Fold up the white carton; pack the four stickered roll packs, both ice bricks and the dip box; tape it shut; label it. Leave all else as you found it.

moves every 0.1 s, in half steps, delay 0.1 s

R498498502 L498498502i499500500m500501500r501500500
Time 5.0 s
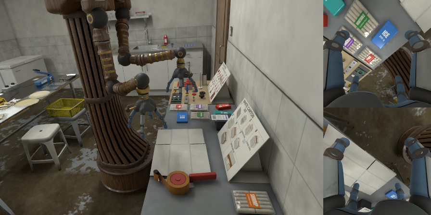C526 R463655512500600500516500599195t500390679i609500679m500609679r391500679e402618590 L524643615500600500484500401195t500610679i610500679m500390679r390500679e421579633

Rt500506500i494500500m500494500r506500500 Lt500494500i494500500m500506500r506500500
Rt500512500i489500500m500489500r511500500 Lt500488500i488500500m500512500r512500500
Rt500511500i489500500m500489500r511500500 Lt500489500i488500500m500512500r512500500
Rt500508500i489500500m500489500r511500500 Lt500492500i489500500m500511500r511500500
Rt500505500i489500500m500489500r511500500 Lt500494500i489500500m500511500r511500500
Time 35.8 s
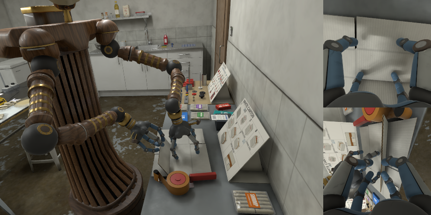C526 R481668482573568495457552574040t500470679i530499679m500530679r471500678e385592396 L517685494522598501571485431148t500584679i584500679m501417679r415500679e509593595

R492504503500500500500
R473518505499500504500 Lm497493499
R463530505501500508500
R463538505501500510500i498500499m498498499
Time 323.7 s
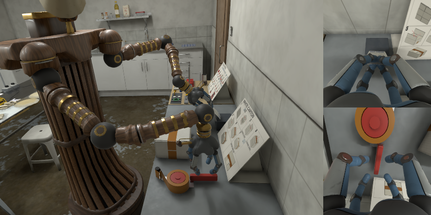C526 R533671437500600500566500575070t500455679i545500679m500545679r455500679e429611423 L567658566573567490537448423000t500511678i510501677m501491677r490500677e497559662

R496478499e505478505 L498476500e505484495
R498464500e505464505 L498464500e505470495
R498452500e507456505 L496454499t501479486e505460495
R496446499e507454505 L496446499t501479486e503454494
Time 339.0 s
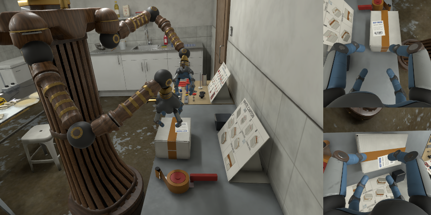C526 R497634490507593537580473553089t500445679i555500679m500555678r445500679e406610425 L525630576491576436422455457099t500560679i559500678m500441679r441500679e476508679

R466480433e469464445
R484490470
hold
hold
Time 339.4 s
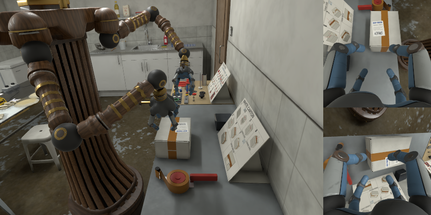C526 R492631479506593537580473553089t500445679i555500679m500555678r445500679e398604413 L524629576491576436422455457099t500560679i559500678m500441679r441500679e476508679

R500502502
R517514524t500506500i494500500m500495500r506500500
R534528551t500511500i489500500m500489500r512500500
R542534564t500512500i488500500m500489500r512500500
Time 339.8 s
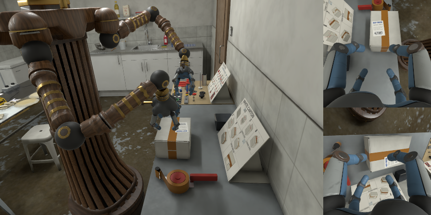C526 R495634483506593537580474554083t500449679i552500679m500552678r448500679e400604415 L524629576491576436422455457099t500560679i559500678m500441679r441500679e476508679

R546532567t500512500i488500500m500489500r512500500
R546532565t500507500i489500500m500489500r510500500e550494537
R542532562t500507498i489500497m500489497r511500497e548494537
R542534562t500502500i499500500m500499500r502500500e545496542
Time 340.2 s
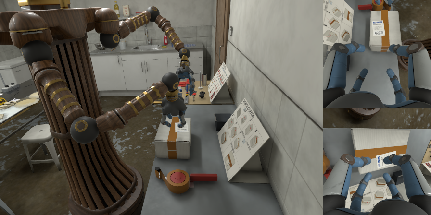C526 R505641498505593537580475554056t500462679i537500679m500538679r462500679e411603423 L525630576491576436422455457099t500560679i559500678m500441679r441500679e476508679

R540536562i500500501m500501500r501500500e543498544
R530540550t500509496i486500494m500486495r514500494
R517544537t500501500i499500500m500500501r500500501
R507544525t500502500i497500499m500498500r503500500
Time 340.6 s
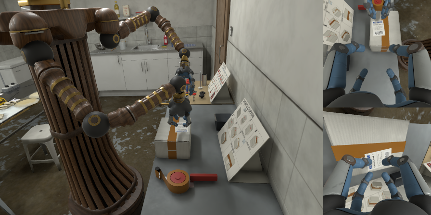C526 R513650510505593537580475554041t500469676i528500676m500530676r472500675e420603432 L525630576491576436422455457099t500560679i559500678m500441679r441500679e476508678

R500540516t500508497i490500496m500491496r510500496
R497532506t500498501i504500502m500503501r496500501
R496526501m500505503r493500503
R496514499i510500504r490500504
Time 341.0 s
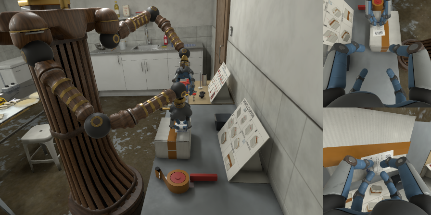C526 R514659513505593537580474554040t500470677i528500676m500529676r472500676e420606436 L525630576491576436422455457099t500560679i559500678m500441679r441500679e476508678

hold
Rt500494503r495500502
Rt500493503r494500502
Rt500492504r493500502
Rt500492504
R498504498t500491504r493500503
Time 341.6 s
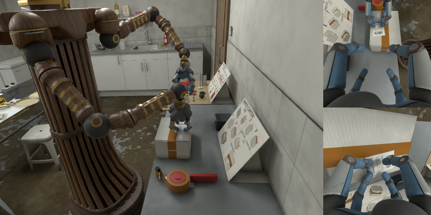C526 R514659513506593537580474554045t500469677i534500679m500534679r468500678e419607436 L525630576491576436422455457099t500560679i559500678m500441679r441500679e476508678

R498494498t500490504r493500503
R496480497t500487504i503500500m500503500r491500503
R493450489t500483502i508500500m500509500r487499501e508480485
R489422476t500487499i513500500m500514500r489500499e506470472
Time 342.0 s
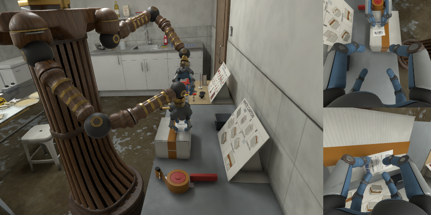C526 R514656513506593537580474554058t500458681i536500679m500536679r460500681e420606436 L525630576491576436422455457099t500560679i559500678m500441679r441500679e476508678

R474424454t500492498i515500500m500515500r490500498e491478464
R458442436e471492458
R449456425t500500499e458498454
R448464423e453500456
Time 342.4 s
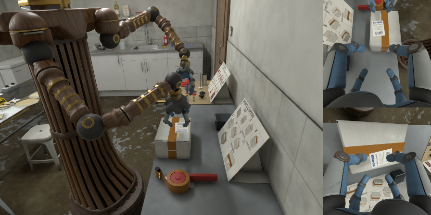C526 R508641501507593537580473553084t500447679i551500679m500551679r449500679e416603428 L525630576491576436422455457099t500560679i559500678m500441679r441500679e476508679

R446468422e453500458
R446468422e453500460
R446468422e453496460
R449470427
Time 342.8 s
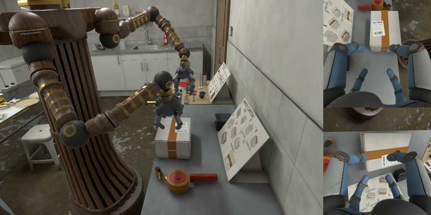C526 R497634484507593537580473553084t500448679i552500679m500552679r448500679e404604417 L525630576491576436422455457099t500560679i559500678m500441679r441500679e476508679

R468480453
hold
hold
hold
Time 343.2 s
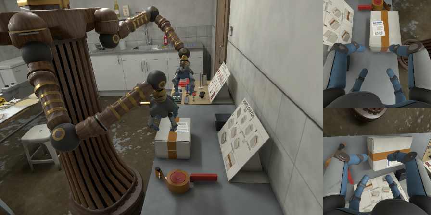C526 R491631476506593537580473554084t500448679i552500679m500552679r448500679e397604412 L525629576491576436422455457099t500560679i559500678m500441679r441500679e476508679

R496498499
hold
R494498497
R494498499
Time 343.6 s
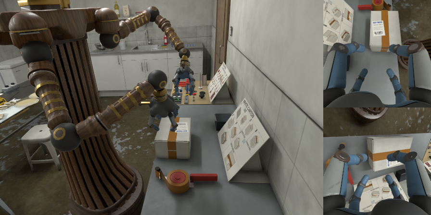C526 R491631476506593537580474554084t500448679i552500679m500552679r448500679e397603412 L525630576491576436422455457099t500560679i559500678m500441679r441500679e476508679

hold
hold
hold
hold
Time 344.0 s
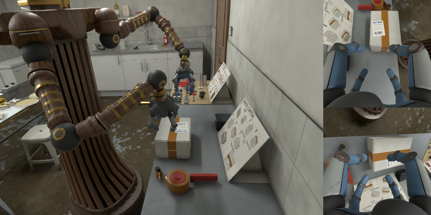C526 R491631476506593537580474554084t500448679i552500679m500552679r448500679e397603412 L525630576491576436422455457099t500560679i559500678m500441679r441500679e476508679

hold
hold
hold
hold
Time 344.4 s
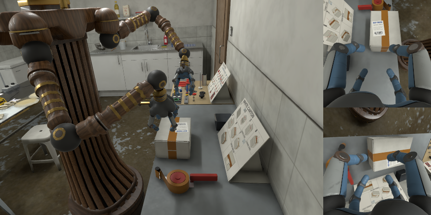C526 R491631476506593537580474554084t500448679i552500679m500552679r448500679e397603412 L525630576491576436422455457099t500560679i559500678m500441679r441500679e476508679

done
